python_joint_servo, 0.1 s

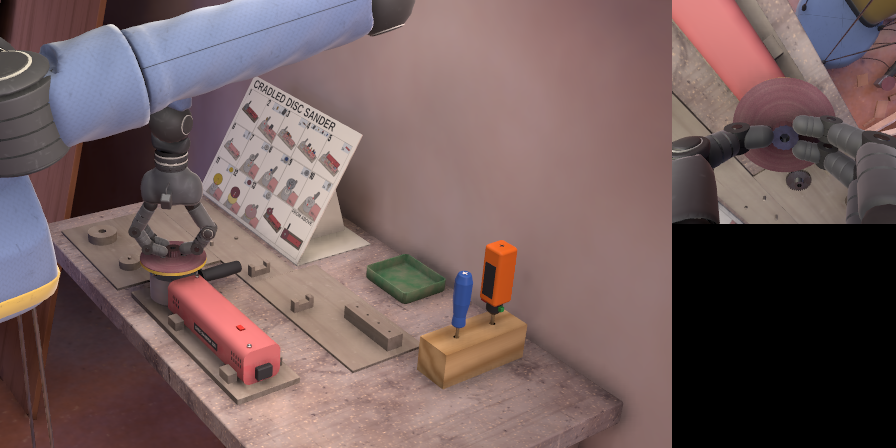R joints 102 14 -117 127 -64 -5 67, 507 20 104, 0 0 -100, -67 74 0, 20, tips 0 -23 158, 15 18 159, -15 21 160. Torso joints 779. Base. Camera -508 -1361 1026, 65 62 -45, 71 -71 5
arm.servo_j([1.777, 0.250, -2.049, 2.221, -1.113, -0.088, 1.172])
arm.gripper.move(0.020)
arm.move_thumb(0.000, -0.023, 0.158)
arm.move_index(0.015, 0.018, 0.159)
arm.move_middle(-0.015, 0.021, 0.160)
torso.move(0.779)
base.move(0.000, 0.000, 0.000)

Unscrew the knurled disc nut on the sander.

arm.servo_j([1.798, 0.235, -2.071, 2.216, -1.086, -0.078, 0.738])
arm.gripper.move(0.004)
arm.move_thumb(0.000, -0.015, 0.154)
arm.move_index(0.015, 0.013, 0.157)
arm.move_middle(-0.015, 0.013, 0.156)
